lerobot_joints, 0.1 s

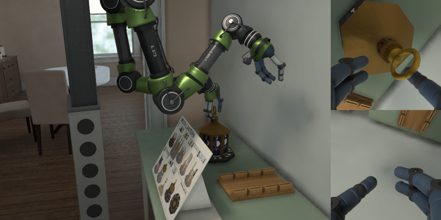R joints 4 9 133 -42 -93 -121, 540 -342 480, 48 -13 -87, -20 95 -25, 24, tips 0 -21 145, 12 20 147, -12 20 147. L joints -37 1 100 -52 -75 -114, 510 52 238, 26 14 -96, 85 44 30, 48, tips 0 34 145, 12 -32 147, -12 -32 146. Torso joints 816. Base. Camera -138 -1228 682, 28 92 -29, 95 -30 -2
{"right_j1.pos": 4.2, "right_j2.pos": 8.8, "right_j3.pos": 132.6, "right_j4.pos": -42.2, "right_j5.pos": -93.1, "right_j6.pos": -121.1, "right_grip.pos": 19, "right_thumb_x.pos": 0.0, "right_thumb_y.pos": -21.0, "right_thumb_z.pos": 145.0, "right_index_x.pos": 11.5, "right_index_y.pos": 19.9, "right_index_z.pos": 146.5, "right_middle_x.pos": -11.5, "right_middle_y.pos": 19.8, "right_middle_z.pos": 146.5, "left_j1.pos": -36.6, "left_j2.pos": 0.8, "left_j3.pos": 100.1, "left_j4.pos": -51.6, "left_j5.pos": -75.1, "left_j6.pos": -114.2, "left_grip.pos": 38, "left_thumb_x.pos": 0.0, "left_thumb_y.pos": 33.7, "left_thumb_z.pos": 145.4, "left_index_x.pos": 11.5, "left_index_y.pos": -32.0, "left_index_z.pos": 146.5, "left_middle_x.pos": -11.5, "left_middle_y.pos": -31.7, "left_middle_z.pos": 146.3, "t1.pos": 815.8, "forward.pos": 0.0, "left.pos": 0.0, "turn_left.pos": 0.0}

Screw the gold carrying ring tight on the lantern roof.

{"right_j1.pos": 4.2, "right_j2.pos": 8.8, "right_j3.pos": 132.6, "right_j4.pos": -42.2, "right_j5.pos": -93.1, "right_j6.pos": -121.1, "right_grip.pos": 19, "right_thumb_x.pos": 0.0, "right_thumb_y.pos": -21.5, "right_thumb_z.pos": 144.9, "right_index_x.pos": 11.5, "right_index_y.pos": 19.6, "right_index_z.pos": 146.4, "right_middle_x.pos": -11.5, "right_middle_y.pos": 20.0, "right_middle_z.pos": 146.5, "left_j1.pos": -41.8, "left_j2.pos": 2.7, "left_j3.pos": 96.5, "left_j4.pos": -60.2, "left_j5.pos": -83.3, "left_j6.pos": -104.4, "left_grip.pos": 40, "left_thumb_x.pos": 0.0, "left_thumb_y.pos": 34.8, "left_thumb_z.pos": 145.1, "left_index_x.pos": 11.5, "left_index_y.pos": -32.8, "left_index_z.pos": 146.4, "left_middle_x.pos": -11.5, "left_middle_y.pos": -32.4, "left_middle_z.pos": 146.2, "t1.pos": 815.8, "forward.pos": 0.1, "left.pos": -0.2, "turn_left.pos": 0.0}
